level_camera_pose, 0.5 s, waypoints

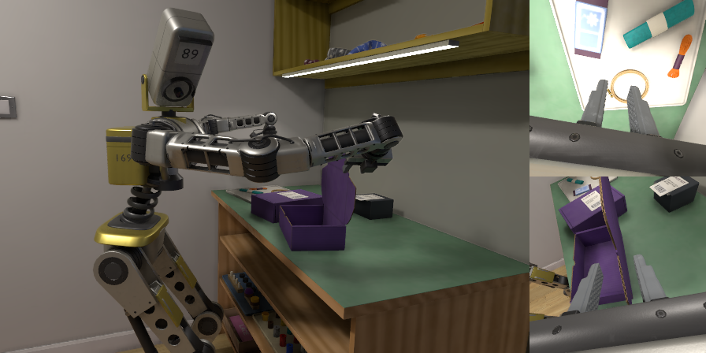R 253 150 1025, -10 53 84, 99 2 11, 40. L 29 238 1749, 3 100 1, -21 0 98, 26. Base. Camera 400, 0 17 99, 100 -2 0
R563537506490553584599502511040 L507559687503600501479500598026 B500500500

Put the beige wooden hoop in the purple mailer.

R563537507 L516570692500600500525500597026 B500500499
